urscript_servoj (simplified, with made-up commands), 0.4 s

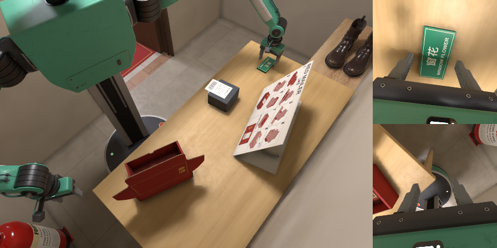R joints 83 71 -107 130 72 -73 82, 400 -316 174, 0 0 -100, -33 -94 0, 60. L joints 79 97 -131 74 112 -42 -110, 237 802 35, 1 -1 -100, -97 -25 -1, 81. Torso joints 758. Base. Camera 828 -21 994, -46 22 -86, 54 84 -8
right: servoj([1.4418, 1.2322, -1.8718, 2.2702, 1.2561, -1.2807, 1.4272])
right: rq_move(116)
left: servoj([1.3841, 1.6983, -2.2792, 1.2878, 1.9599, -0.7328, -1.9187])
left: rq_move(67)
set_torso([0.758])
set_base([0.000, 0.000, 0.0000])

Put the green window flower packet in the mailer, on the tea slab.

right: servoj([1.4401, 1.2320, -1.8727, 2.2698, 1.2542, -1.2794, 1.4277])
left: servoj([1.2956, 1.6291, -2.3036, 1.2421, 2.0916, -0.6505, -1.9720])
left: rq_move(74)
set_base([0.000, 0.000, -0.0004])
